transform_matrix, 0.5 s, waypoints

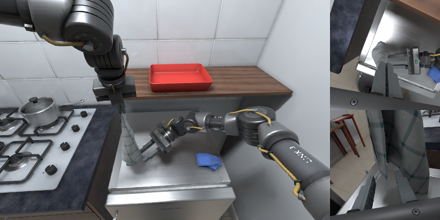R 503 63 957, -46 82 -34, 87 49 0, 36. L 526 115 1198, 21 4 -98, 16 -99 0, 2. Base. Head -4 39. Camera 136 -5 1503, 78 -6 -63, -7 -100 0
right matrix: -0.166 0.870 -0.464 0.503 0.296 0.492 0.819 0.063 0.941 -0.001 -0.339 0.957; gripper: 0.036
left matrix: 0.965 0.162 0.206 0.526 0.158 -0.987 0.036 0.115 0.209 -0.002 -0.978 1.198; gripper: 0.002
base: 0.000 0.000 0.000
head: -0.070 0.679

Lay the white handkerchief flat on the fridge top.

right matrix: -0.167 0.872 -0.460 0.499 0.296 0.489 0.820 0.069 0.940 0.000 -0.340 0.953
left matrix: 0.968 0.153 0.201 0.526 0.149 -0.988 0.034 0.114 0.204 -0.003 -0.979 1.199; gripper: 0.000
